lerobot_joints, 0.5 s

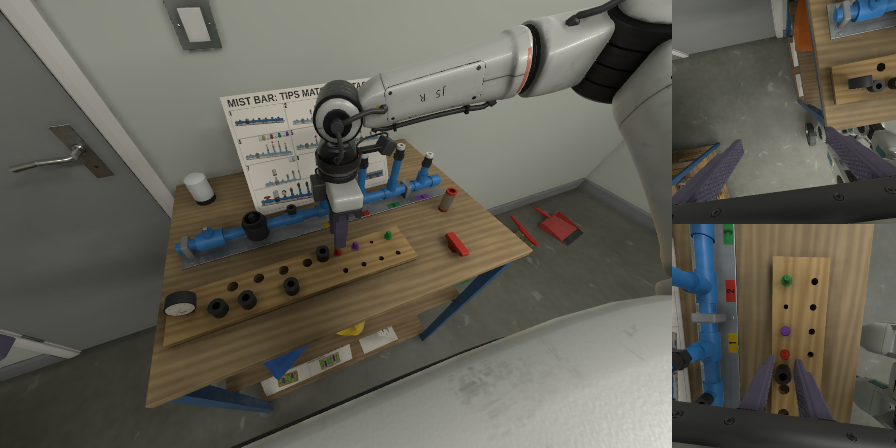R joints 112 31 -114 106 -75 74 -16, 429 -122 83, 0 0 -100, -100 8 0, 30. L joints 119 85 -95 122 106 -109 39, 320 385 189, 0 0 -100, 0 -100 0, 128. Torso joints 359. Base. Head -18 49. Camera 144 -25 465, 63 -21 -75, -31 -95 0
{"right_j1.pos": 112.4, "right_j2.pos": 31.0, "right_j3.pos": -113.9, "right_j4.pos": 106.4, "right_j5.pos": -74.5, "right_j6.pos": 73.8, "right_j7.pos": -16.4, "right_grip.pos": 24, "left_j1.pos": 119.3, "left_j2.pos": 85.4, "left_j3.pos": -94.7, "left_j4.pos": 122.1, "left_j5.pos": 105.7, "left_j6.pos": -109.3, "left_j7.pos": 39.4, "left_grip.pos": 100, "t1.pos": 358.8, "forward.pos": 0.0, "left.pos": 0.0, "turn_left.pos": 0.0, "pan.pos": -18.2, "tilt.pos": 48.8}

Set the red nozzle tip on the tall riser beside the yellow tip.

{"right_j1.pos": 110.4, "right_j2.pos": 30.9, "right_j3.pos": -115.0, "right_j4.pos": 106.8, "right_j5.pos": -76.7, "right_j6.pos": 71.9, "right_j7.pos": -15.6, "right_grip.pos": 24, "left_j1.pos": 119.3, "left_j2.pos": 85.4, "left_j3.pos": -94.7, "left_j4.pos": 122.1, "left_j5.pos": 105.7, "left_j6.pos": -109.3, "left_j7.pos": 39.4, "left_grip.pos": 100, "t1.pos": 358.9, "forward.pos": 0.0, "left.pos": 0.0, "turn_left.pos": 0.0, "pan.pos": -18.2, "tilt.pos": 48.7}
